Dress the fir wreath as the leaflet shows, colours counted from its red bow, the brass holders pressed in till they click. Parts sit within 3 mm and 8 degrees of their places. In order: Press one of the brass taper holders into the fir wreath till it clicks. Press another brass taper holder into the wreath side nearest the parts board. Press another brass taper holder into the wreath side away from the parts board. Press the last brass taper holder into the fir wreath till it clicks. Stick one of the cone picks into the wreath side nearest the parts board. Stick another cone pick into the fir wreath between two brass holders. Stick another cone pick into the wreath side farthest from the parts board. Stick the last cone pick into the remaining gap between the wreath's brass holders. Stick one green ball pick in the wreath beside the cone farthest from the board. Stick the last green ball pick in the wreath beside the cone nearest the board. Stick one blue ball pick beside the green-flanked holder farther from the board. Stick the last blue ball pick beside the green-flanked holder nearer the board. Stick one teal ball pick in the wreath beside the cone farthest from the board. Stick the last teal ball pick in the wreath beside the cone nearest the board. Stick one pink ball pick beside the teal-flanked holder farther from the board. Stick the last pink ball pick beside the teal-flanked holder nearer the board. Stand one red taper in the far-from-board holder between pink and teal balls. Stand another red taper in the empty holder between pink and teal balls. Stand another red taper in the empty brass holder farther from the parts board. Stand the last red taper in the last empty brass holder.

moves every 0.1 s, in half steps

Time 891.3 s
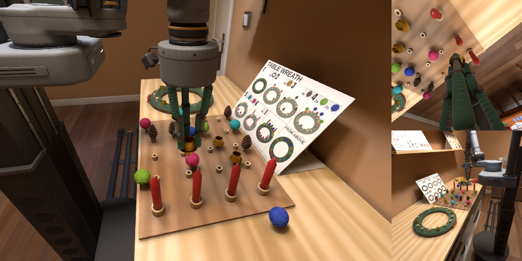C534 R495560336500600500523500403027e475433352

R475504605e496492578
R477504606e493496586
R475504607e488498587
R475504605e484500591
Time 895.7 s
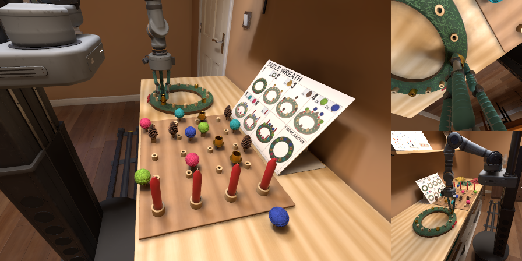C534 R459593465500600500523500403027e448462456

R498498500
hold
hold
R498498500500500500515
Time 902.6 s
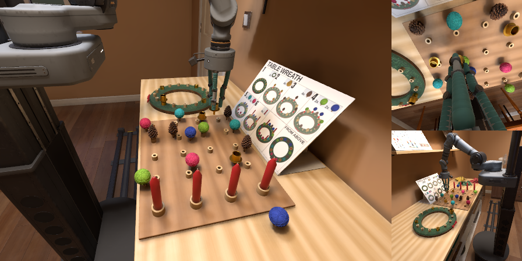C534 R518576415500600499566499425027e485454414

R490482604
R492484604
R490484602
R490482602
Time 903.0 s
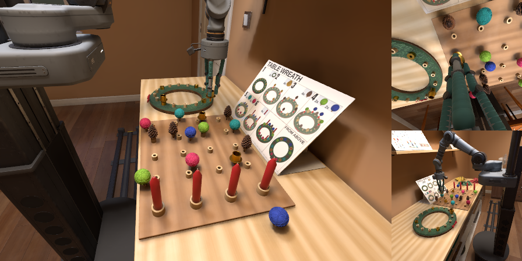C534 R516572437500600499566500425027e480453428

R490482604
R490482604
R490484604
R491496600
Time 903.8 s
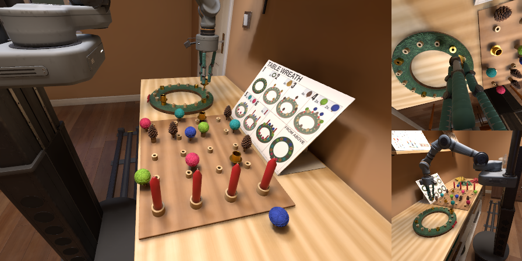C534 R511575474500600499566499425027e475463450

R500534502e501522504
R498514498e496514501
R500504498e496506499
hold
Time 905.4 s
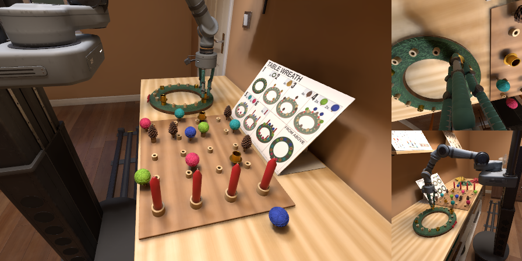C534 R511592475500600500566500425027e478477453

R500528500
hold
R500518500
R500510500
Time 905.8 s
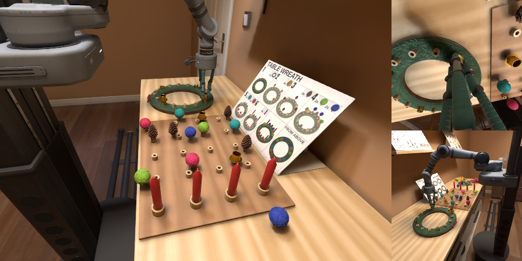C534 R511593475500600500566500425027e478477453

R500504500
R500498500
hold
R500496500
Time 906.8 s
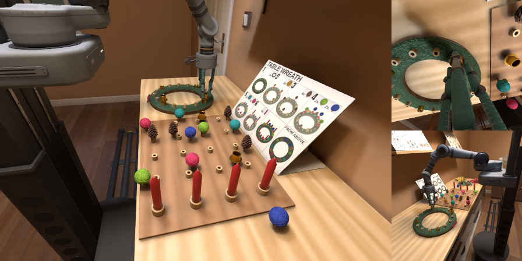C534 R512593475500600500566500425036e478476453

hold
hold
R500494500
R500482500
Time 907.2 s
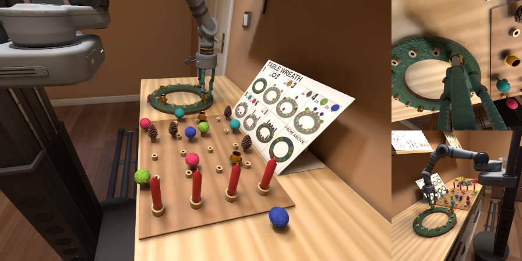C534 R512593475500600500566500425042e478476453

R501460496
R502436490
R505430466500498500504
R511442431
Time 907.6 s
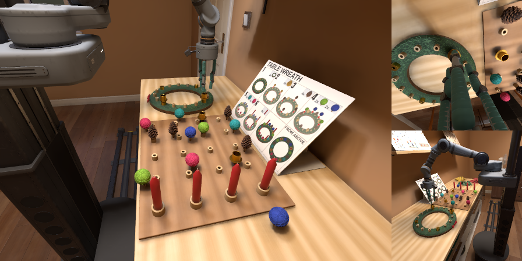C534 R512580472501600500566500425044e476466449

R519464404
R521486392500498502500
R521498388
R521500388
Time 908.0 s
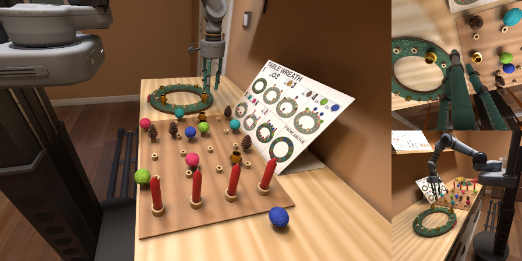C534 R517576450500600501567500426046e480458436

R521498388498498500500e518492434
R519498390
R519498390498498500500
R521498390
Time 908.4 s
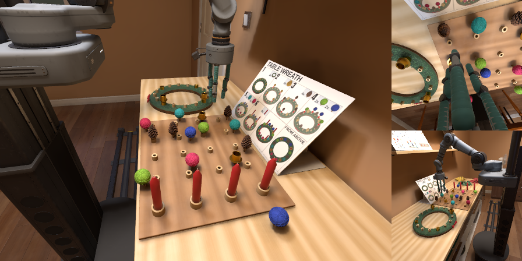C534 R522575426501600501568500427046e485456420

R521500390
R519498390500498502500
R519498390
R521498388498498500500
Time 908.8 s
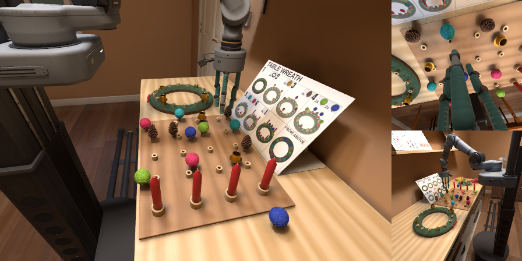C534 R527575402500600501569501428046e490455404

R520498388
R519498390
R521504390500498500500
R521512392e515524427
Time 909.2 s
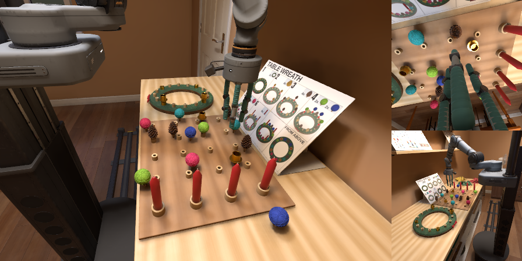C534 R531575382500600500570500429046e495457388

R516532409
R509558443498498500500
R506564473
R503548492
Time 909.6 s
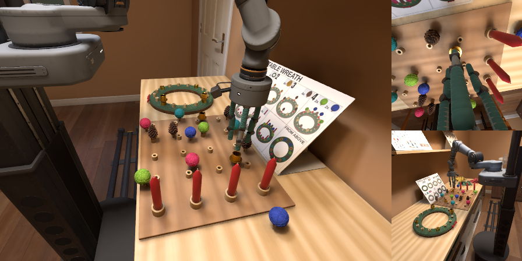C534 R534585364499600501571501430046e500466377

R500528500
hold
hold
hold
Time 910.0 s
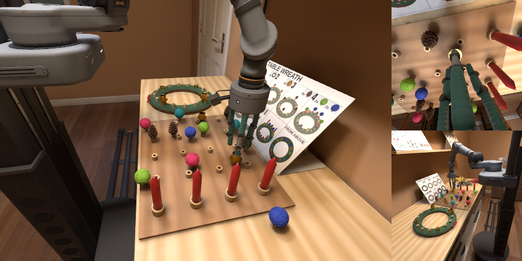C534 R534589364500600500571500430046e501469377

hold
R502508502
R502518502
R502534502
R502542502
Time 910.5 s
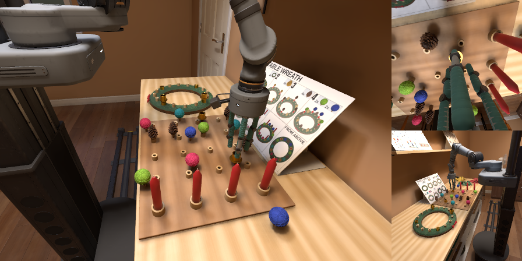C534 R535592365500600500571500430046e502472377

R502536502
R502522500
R498512500
R500504500
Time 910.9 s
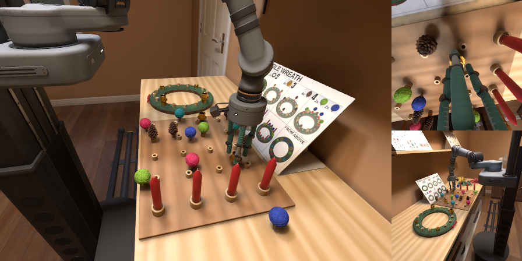C534 R535598365500600500571500430046e503476376

hold
R500500500500500500475
hold
hold
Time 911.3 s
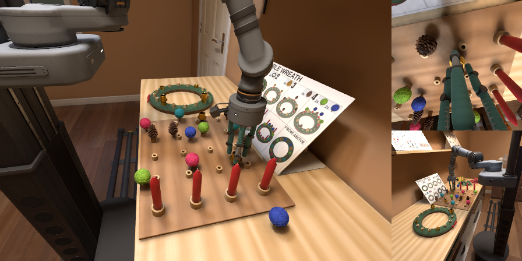C534 R535598365500600500571500430039e503476376

hold
hold
hold
hold
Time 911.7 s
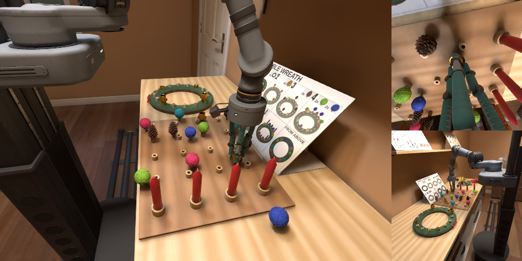C534 R535598365500600500571500430027e503476376

hold
R500500500500500500490
hold
R500498500
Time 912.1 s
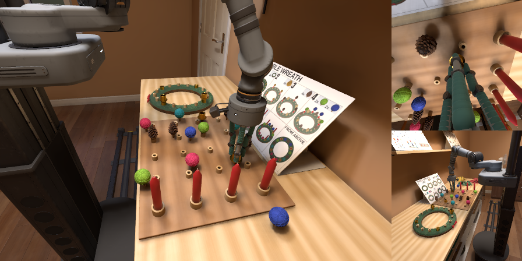C534 R535598365500600500571500430027e503476376

R500490500
R500476500
R500454500
R500436500
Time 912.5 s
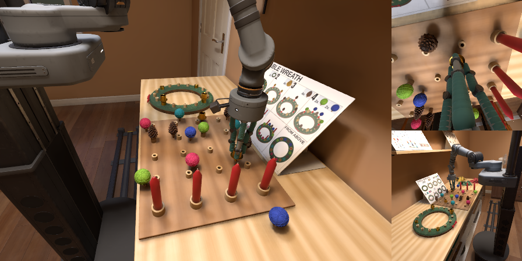C534 R535593365500600500571500430027e502472377

R500428502
R500430500
R500450500
R500470500
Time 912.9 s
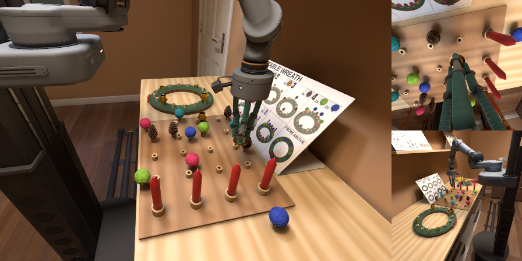C534 R535579365500600500571500430027e498461378

R500486500
hold
hold
hold
B500504500
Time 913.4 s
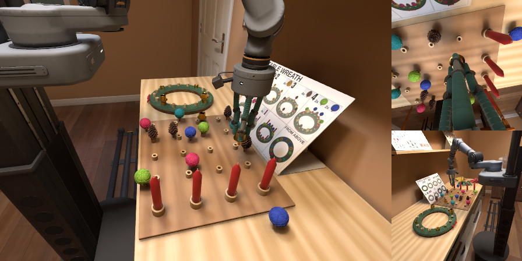C534 R535577365500600500571500430027e498460378

B500517500
B500533500
B500544500
B500544500
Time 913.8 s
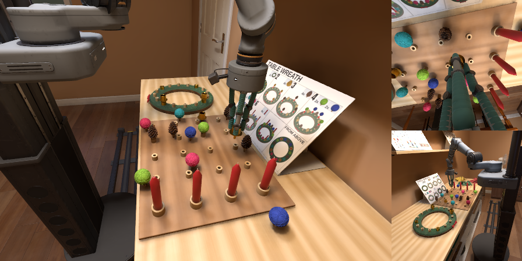C534 R532577376500600500571501430027e495460390

B500535499
B500518499
hold
hold
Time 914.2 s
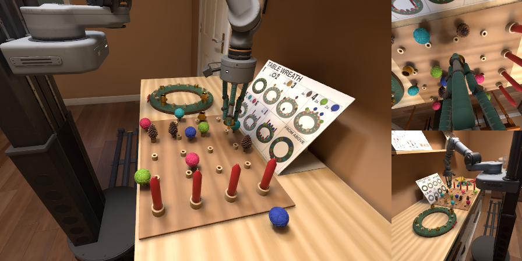C534 R530577387500600499571499430027e492460400

hold
hold
hold
hold
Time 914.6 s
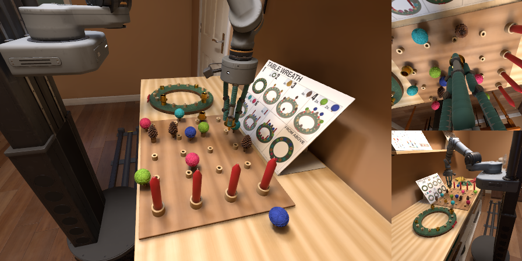C534 R530577386500600500571500430027e493460399

hold
hold
hold
R498498512
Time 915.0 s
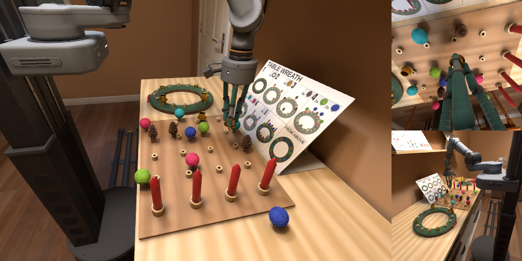C534 R530577385500600500571500430027e493460399

R496498528
R490496551
R486494575
R483492595
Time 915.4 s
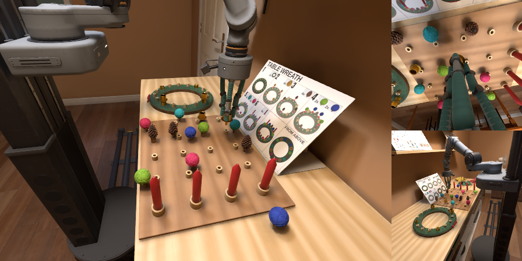C534 R528576396500600500571500429027e491458406

R482490604
R482490606
R483490609
R481492608
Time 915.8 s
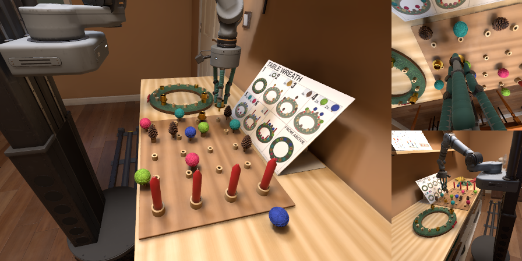C534 R524574418500600499571500430027e487455422

R481492608
R481492608
R481492608
R481490608
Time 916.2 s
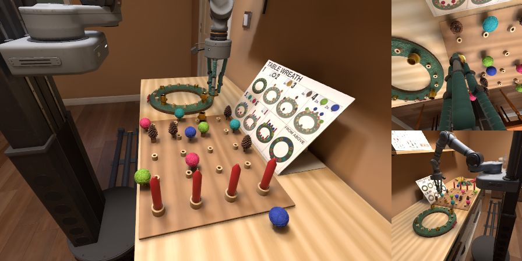C534 R519573442500600499571500429027e482454438

R481490608
R481492608e467508568
R481492608e470510566
R481492608
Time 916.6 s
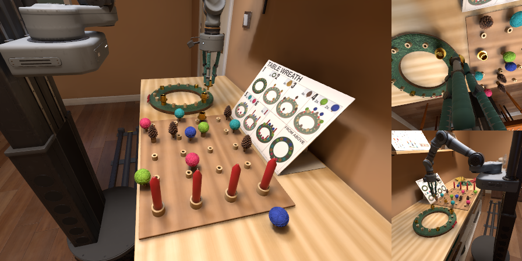C534 R515571462499600499571500429027e476455452

R484490607
R484492607
R482492606
R481492608
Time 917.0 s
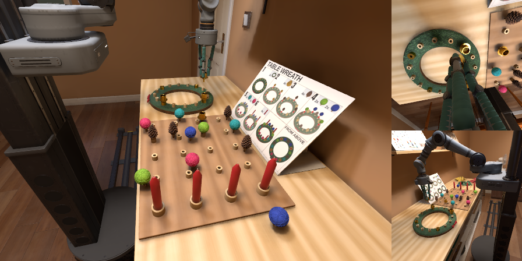C534 R510569488499600499571500429027e471458466

R480492606
R482490606
R482492606
R482502606
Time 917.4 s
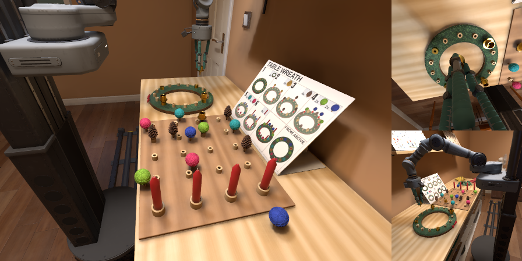C534 R506567508499600499571500430027e467465478

R485516599
R489542573
R496562542
R502556516
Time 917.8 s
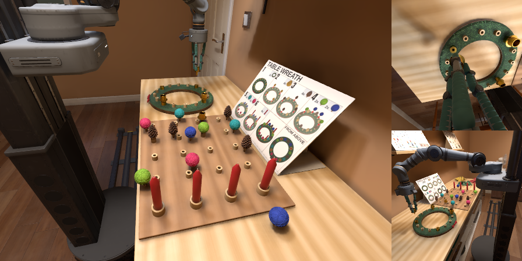C534 R502575527499600498571500430027e466481486

R504536503
R504516499
hold
hold
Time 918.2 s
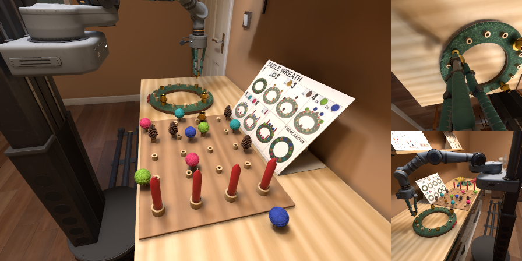C534 R502580527500600500571500430027e467484487

R498510500
R498524500
R498538502
R500544502
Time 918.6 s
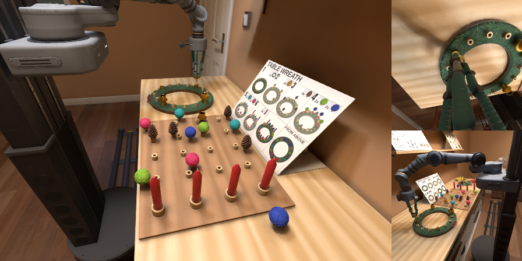C534 R502585527499600499571500430027e467487487

R500540500
R500528500
R500524500
R500530500
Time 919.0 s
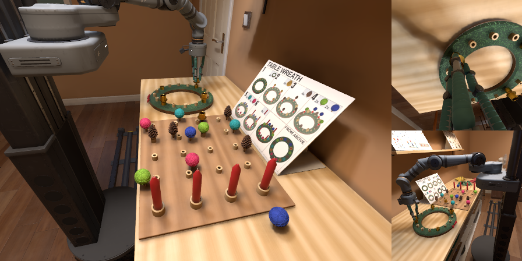C534 R501591527499600500571500430027e467493487

R500536500
R500534500
R500536500
R502526500500500500500
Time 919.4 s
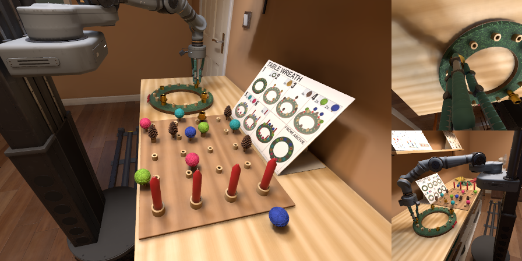C534 R501593527500600500571500430027e468496487

R502520500
R502514500
R502506500
R502500500
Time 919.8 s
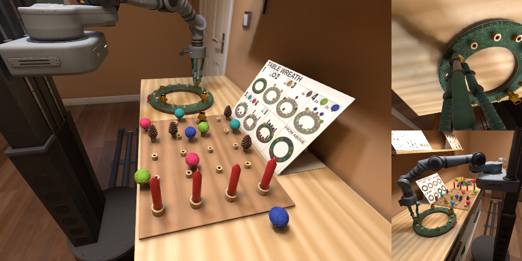C534 R501593527500600500571500430027e467494487

hold
hold
R502500500500500500515
hold
